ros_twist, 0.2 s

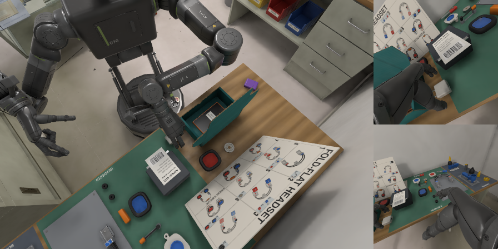R 420 -293 987, 30 64 -71, 91 -42 0, 96, tips 15 -12 123, 24 105 124, 6 106 125, -10 40 66, -22 39 60. L 520 13 843, 0 0 -100, -98 -22 0, 79, tips 15 0 124, 24 -94 125, 6 -94 125, -10 -40 66, -21 -39 60. Base. Camera 759 -18 1581, -33 13 -94, 42 91 -2

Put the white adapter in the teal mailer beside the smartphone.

right_twist: {linear: {x: 0.000, y: 0.000, z: 0.000}, angular: {x: 0.00, y: 0.00, z: 0.00}}
right_gripper: {position: 0.096}
right_thumb: {thumb_x: 0.000, thumb_y: 0.000, thumb_z: 0.000}
right_index: {index_x: 0.000, index_y: 0.000, index_z: 0.000}
right_middle: {middle_x: 0.000, middle_y: 0.000, middle_z: 0.000}
right_ring: {ring_x: 0.000, ring_y: 0.000, ring_z: 0.000}
right_little: {little_x: 0.000, little_y: 0.000, little_z: 0.000}
left_twist: {linear: {x: 0.000, y: -0.002, z: -0.081}, angular: {x: 0.00, y: 0.00, z: 0.00}}
left_gripper: {position: 0.071}
left_thumb: {thumb_x: 0.000, thumb_y: -0.012, thumb_z: 0.000}
left_index: {index_x: 0.000, index_y: 0.013, index_z: 0.000}
left_middle: {middle_x: 0.000, middle_y: 0.012, middle_z: 0.000}
left_ring: {ring_x: 0.000, ring_y: 0.000, ring_z: 0.000}
left_little: {little_x: 0.000, little_y: 0.000, little_z: 0.000}
cmd_vel: {linear: {x: 0.000, y: 0.000}, angular: {z: 0.00}}
